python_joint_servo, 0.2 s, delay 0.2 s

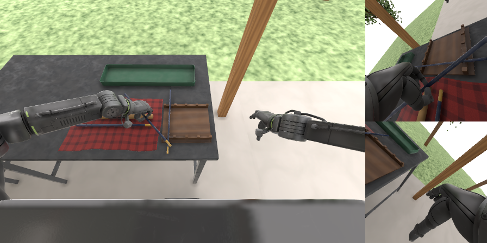R joints 77 77 -115 125 22 -47 80, 424 -297 111, 0 0 -100, 100 1 0, 81, tips 13 -10 103, 18 89 104, 3 90 105, -11 90 102, -24 88 86. L joints 61 54 -92 103 59 -33 11, 487 162 82, 0 -1 -100, -69 73 0, 1, tips 14 -29 90, 16 -46 91, 6 -38 54, -8 -35 48, -18 -35 44. Torso joints 870. Base. Head 0 59. Camera 121 0 665, 51 0 -86, 0 -100 0
right.servo_j([1.345, 1.335, -2.004, 2.179, 0.377, -0.827, 1.405])
right.gripper.move(0.081)
right.move_thumb(0.013, -0.010, 0.103)
right.move_index(0.018, 0.089, 0.104)
right.move_middle(0.003, 0.090, 0.105)
right.move_ring(-0.011, 0.090, 0.102)
right.move_little(-0.024, 0.088, 0.086)
left.servo_j([1.058, 0.950, -1.597, 1.803, 1.037, -0.575, 0.199])
left.gripper.move(0.001)
left.move_thumb(0.014, -0.029, 0.090)
left.move_index(0.016, -0.046, 0.091)
left.move_middle(0.006, -0.038, 0.054)
left.move_ring(-0.008, -0.035, 0.048)
left.move_little(-0.018, -0.035, 0.044)
torso.move(0.870)
base.move(0.000, 0.000, 0.000)
head.move(-0.001, 1.030)

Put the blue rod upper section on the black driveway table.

left.servo_j([0.904, 1.121, -1.472, 1.916, 0.716, -0.630, 0.646])
left.move_thumb(0.015, -0.033, 0.088)
left.move_index(0.016, -0.042, 0.089)
left.move_little(-0.017, -0.034, 0.044)
